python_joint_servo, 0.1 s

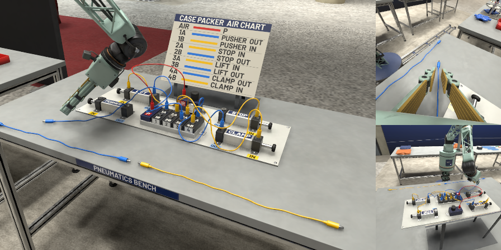R joints 9 63 73 35 78 35, 863 63 68, -34 62 -71, 88 48 0, 21. Torso joints 167. Camera 128 -725 567, 80 34 -49, 41 -91 3
arm.servo_j([0.154, 1.096, 1.273, 0.612, 1.363, 0.604])
arm.gripper.move(0.021)
torso.move(0.167)

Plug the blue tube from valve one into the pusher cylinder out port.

arm.servo_j([0.139, 1.091, 1.309, 0.624, 1.331, 0.594])
